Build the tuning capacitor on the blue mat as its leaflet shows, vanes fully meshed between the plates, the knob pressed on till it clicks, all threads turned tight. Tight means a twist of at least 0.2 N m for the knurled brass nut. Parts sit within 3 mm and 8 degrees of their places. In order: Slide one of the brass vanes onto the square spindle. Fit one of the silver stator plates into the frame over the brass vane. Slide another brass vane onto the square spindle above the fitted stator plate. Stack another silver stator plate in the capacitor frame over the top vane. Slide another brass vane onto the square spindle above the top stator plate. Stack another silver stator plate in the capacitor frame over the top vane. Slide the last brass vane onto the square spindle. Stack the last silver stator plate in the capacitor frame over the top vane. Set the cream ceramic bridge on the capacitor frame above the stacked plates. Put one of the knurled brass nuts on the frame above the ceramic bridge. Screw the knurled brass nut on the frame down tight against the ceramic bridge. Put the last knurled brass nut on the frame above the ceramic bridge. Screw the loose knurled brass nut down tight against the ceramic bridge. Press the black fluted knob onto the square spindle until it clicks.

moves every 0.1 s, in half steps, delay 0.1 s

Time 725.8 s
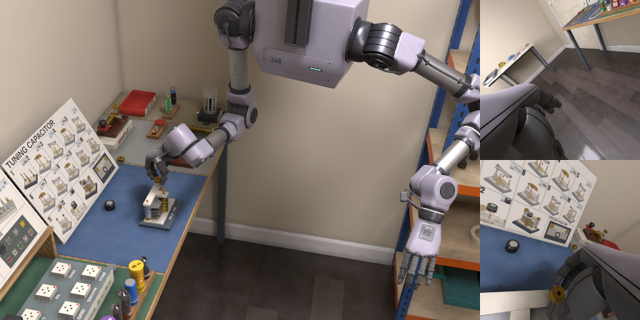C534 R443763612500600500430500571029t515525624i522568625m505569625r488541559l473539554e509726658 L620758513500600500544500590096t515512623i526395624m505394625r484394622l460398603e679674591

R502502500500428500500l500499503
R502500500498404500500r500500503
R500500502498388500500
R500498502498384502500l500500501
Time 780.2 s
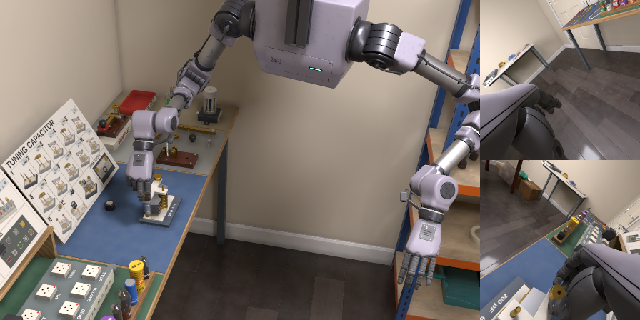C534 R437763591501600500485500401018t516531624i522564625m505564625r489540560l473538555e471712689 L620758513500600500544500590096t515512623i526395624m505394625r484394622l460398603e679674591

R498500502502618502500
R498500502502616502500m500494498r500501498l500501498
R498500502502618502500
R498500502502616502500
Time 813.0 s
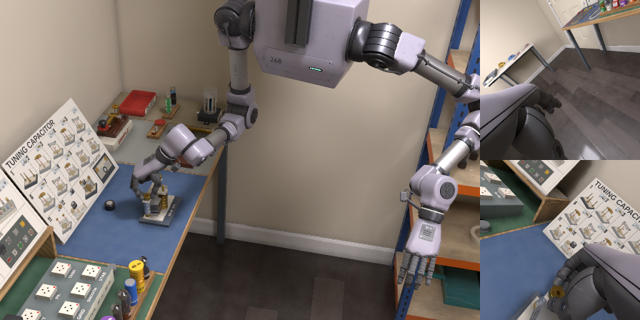C534 R437763590500600500400500492016t517532624i522563625m505562624r488543556l472540551e509726658 L620758513500600500544500590096t515512623i526395624m505394625r484394622l460398603e679674591

Rt498500500i500499500m500501500
R500500498500500500500t498499500i500500499m500501500
Ri500501500m500501500
Rt499500500m500501500
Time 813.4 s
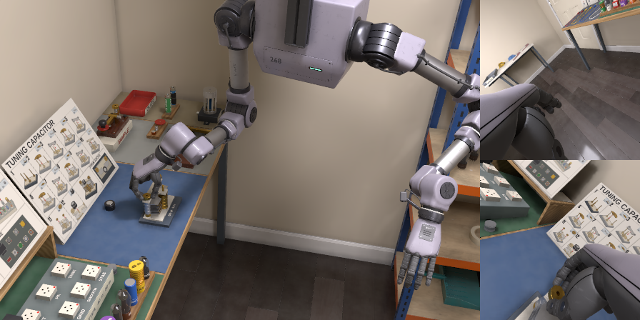C534 R437763590500600500401500487020t516529624i522564625m505564625r488543556l472540551e509726660 L620758513500600500544500590096t515512623i526395624m505394625r484394622l460398603e679674591

Rt499498499i500502500m500503499
Rt499494500i501506500m500506500r500499503l500499502
Rt499494500i501507500m500507500r500499505l501498505
Rt500497500i500504500m500504500r500499505l501497506
Rm500500501r500499506l501498506
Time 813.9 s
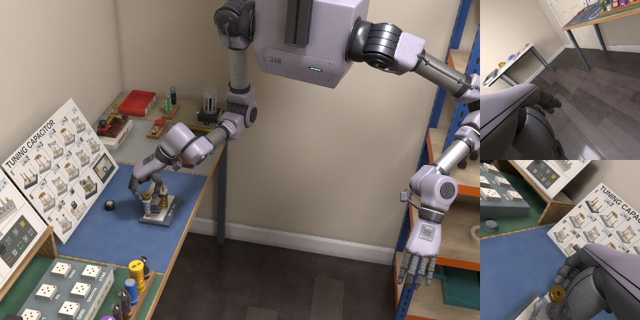C534 R437763590500600500401500487030t515524624i523570625m505569625r488542558l472539552e509726659 L620758513500600500544500590096t515512623i526395624m505394625r484394622l460398603e679674591

Rt500501500i500498500m500498500r500499505
Rr500499504l500500503
hold
Rr500499501
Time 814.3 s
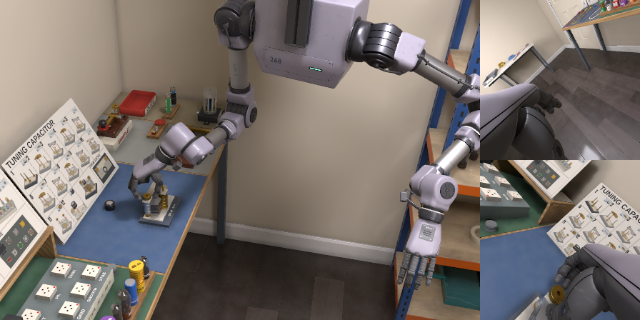C534 R437763590500600500401500487031t515524624i523570625m505569625r489541565l473537559e509726659 L620758513500600500544500590096t515512623i526395624m505394625r484394622l460398603e679674591

R500498500
R496484501r500500501
R486472507500498500500t500497500i500502500m500503500
R454482521500492500500t500494500i501506500m500506500
R422506536500486500500t500493500i501507500m500507500
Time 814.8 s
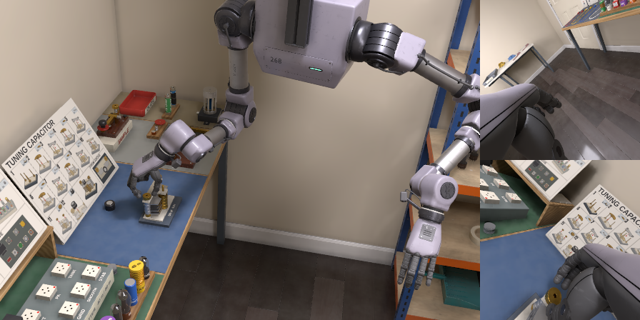C534 R436760590500600500401500486031t515524624i523570625m505570625r489540566l473537559e507726660 L620758513500600500544500590096t515512623i526395624m505394625r484394622l460398603e679674591

R402524546500486500500
R400534545500486500500
R407546541500486500500
R416552539500486500500
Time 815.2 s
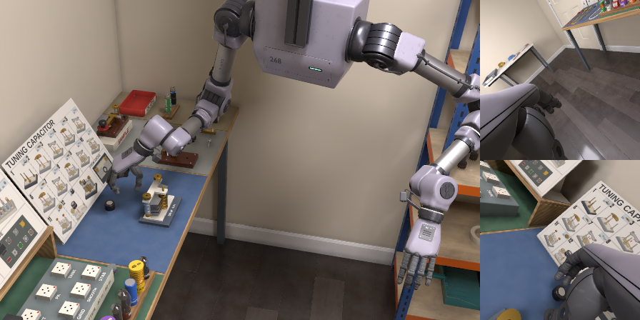C534 R418764598500600500403500477044t515517624i523577625m505576625r489540566l473537559e483722675 L620758513500600500544500590096t515512623i526395624m505394625r484394622l460398603e679674591

R436548531500490500500
R461534518498494500500
R484520507
R497508503500498502500
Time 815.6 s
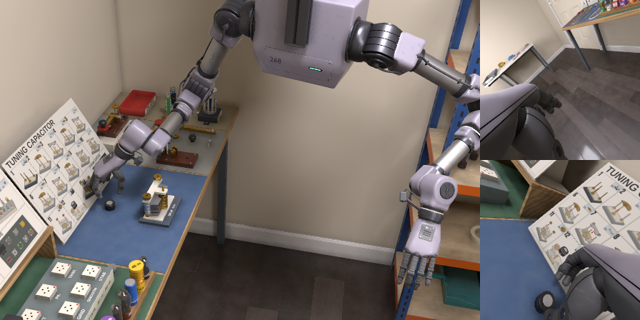C534 R404773604501600500405501469045t515517624i523577625m505577625r489540566l473537559e471716681 L620758513500600500544500590096t515512623i526395624m505394625r484394622l460398603e679674591

hold
hold
hold
hold
